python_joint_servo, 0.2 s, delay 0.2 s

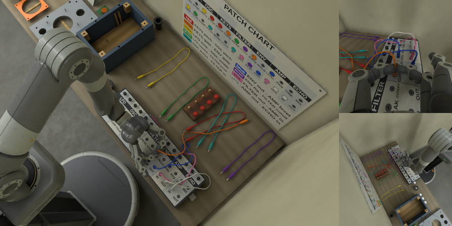R joints 2 54 3 128 110 -78 115, 427 -243 84, 2 -90 -44, -100 -1 -1, 0, tips 0 -12 157, 30 95 176, 0 9 159, -30 97 176. Torso joints 877. Base. Camera 311 -425 1184, 23 22 -95, 66 -75 -2
arm.servo_j([0.038, 0.938, 0.052, 2.237, 1.919, -1.368, 2.007])
arm.gripper.move(0.000)
arm.move_thumb(0.000, -0.012, 0.157)
arm.move_index(0.030, 0.095, 0.176)
arm.move_middle(0.000, 0.009, 0.159)
arm.move_ring(-0.030, 0.097, 0.176)
torso.move(0.877)
base.move(0.000, 0.000, 0.000)

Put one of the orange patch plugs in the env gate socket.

arm.servo_j([0.037, 0.939, 0.051, 2.236, 1.919, -1.369, 2.008])
arm.gripper.move(0.016)
arm.move_thumb(0.000, -0.025, 0.159)
arm.move_index(0.030, 0.119, 0.161)
arm.move_middle(0.000, 0.021, 0.159)
arm.move_ring(-0.030, 0.121, 0.160)
